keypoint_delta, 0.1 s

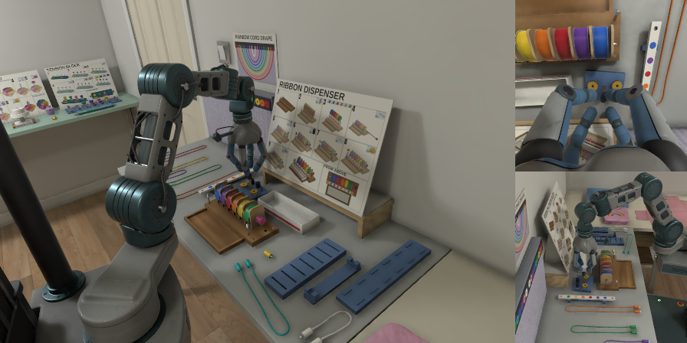R -77 497 987, 0 100 0, 18 0 98, 28, tips 0 -24 158, 23 0 158, 0 24 157, -24 0 157. Base. Camera 605, -4 46 89, 100 9 0

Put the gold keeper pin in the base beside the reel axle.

R499508508500501499501500508t500500499i500500500m500500500r500500500 B500500500
